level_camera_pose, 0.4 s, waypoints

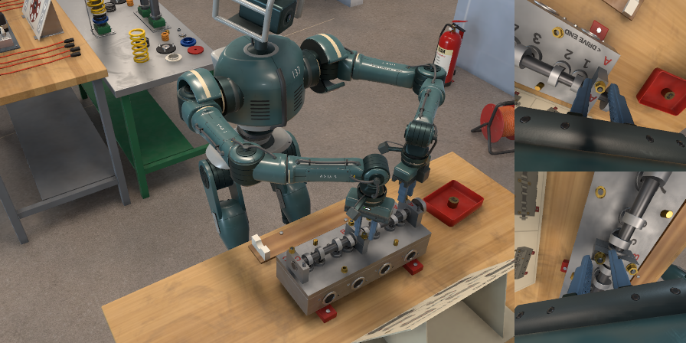R 261 985 927, 0 100 0, -90 0 43, 26. L 396 986 1068, 0 100 0, 70 0 72, 26. Base. Camera 1162, -1 64 77, 100 2 0
R565746482500600500410500543026 L599746517500600500570500572026 B500500500

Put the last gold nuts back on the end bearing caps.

R565743482500600500410500543026 L599743517500600500570500572026
